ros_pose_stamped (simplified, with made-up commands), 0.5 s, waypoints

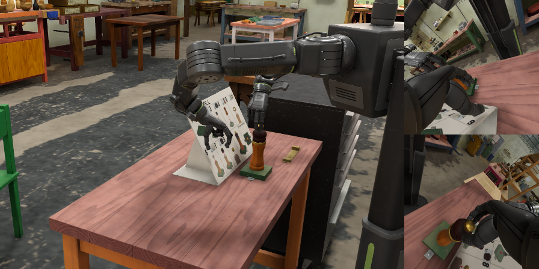R 400 102 184, 0 -2 -100, -60 80 -2, 29, tips 12 19 104, 20 60 105, 5 61 105, -8 34 52, -18 34 47. L 384 299 152, -10 -8 -99, 38 92 -11, 50, tips 12 -8 105, 20 -70 105, 5 -71 105, -8 -34 56, -18 -33 51. Base. Camera -707 1139 690, 77 -54 -34, -57 -82 4
right_pose: {position: {x: 0.3997, y: 0.1025, z: 0.1840}, orientation: {x: 0.318, y: -0.948, z: 0.010, w: 0.001}}
right_gripper: {position: 0.0293}
right_thumb: {thumb_x: 0.0122, thumb_y: 0.0186, thumb_z: 0.1041}
right_index: {index_x: 0.0202, index_y: 0.0605, index_z: 0.1053}
right_middle: {middle_x: 0.0049, middle_y: 0.0605, middle_z: 0.1048}
right_ring: {ring_x: -0.0081, ring_y: 0.0336, ring_z: 0.0520}
right_little: {little_x: -0.0183, little_y: 0.0337, little_z: 0.0471}
left_pose: {position: {x: 0.3844, y: 0.2989, z: 0.1519}, orientation: {x: -0.197, y: -0.978, z: 0.049, w: 0.039}}
left_gripper: {position: 0.0497}
left_thumb: {thumb_x: 0.0125, thumb_y: -0.0082, thumb_z: 0.1046}
left_index: {index_x: 0.0198, index_y: -0.0705, index_z: 0.1054}
left_middle: {middle_x: 0.0054, middle_y: -0.0706, middle_z: 0.1051}
left_ring: {ring_x: -0.0083, ring_y: -0.0337, ring_z: 0.0557}
left_little: {little_x: -0.0180, little_y: -0.0328, little_z: 0.0505}
base: {forward: 0.0000, left: 0.0000, turn_left: 0.000}

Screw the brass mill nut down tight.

right_pose: {position: {x: 0.3977, y: 0.1052, z: 0.1856}, orientation: {x: 0.457, y: -0.889, z: -0.001, w: 0.001}}
right_gripper: {position: 0.0051}
right_thumb: {thumb_x: 0.0128, thumb_y: 0.0290, thumb_z: 0.1038}
right_index: {index_x: 0.0192, index_y: 0.0497, index_z: 0.1048}
right_middle: {middle_x: 0.0047, middle_y: 0.0526, middle_z: 0.1046}
right_ring: {ring_x: -0.0087, ring_y: 0.0339, ring_z: 0.0545}
right_little: {little_x: -0.0182, little_y: 0.0328, little_z: 0.0504}
left_pose: {position: {x: 0.3837, y: 0.3000, z: 0.1518}, orientation: {x: -0.199, y: -0.978, z: 0.049, w: 0.038}}
left_gripper: {position: 0.0495}
left_thumb: {thumb_x: 0.0122, thumb_y: -0.0074, thumb_z: 0.1045}
left_index: {index_x: 0.0198, index_y: -0.0698, index_z: 0.1055}
left_middle: {middle_x: 0.0054, middle_y: -0.0704, middle_z: 0.1054}
left_ring: {ring_x: -0.0084, ring_y: -0.0335, ring_z: 0.0553}
left_little: {little_x: -0.0178, little_y: -0.0328, little_z: 0.0505}
base: {forward: -0.0001, left: 0.0002, turn_left: -0.001}
